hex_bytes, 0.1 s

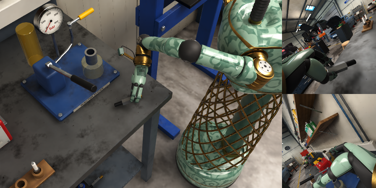R 21 645 972, -25 8 -96, -97 -9 25, 81, tips 13 -10 103, 18 89 104, 3 90 105. L -5 963 669, -23 89 -40, -15 38 91, 16, tips 14 -26 103, 20 -54 105, 5 -55 105. Camera 1011, 2 82 58, 100 -2 0

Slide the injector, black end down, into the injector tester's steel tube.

8008008008008008000008008008008008008008008008007FA8037F9800800800FD0800800800800800800800800800
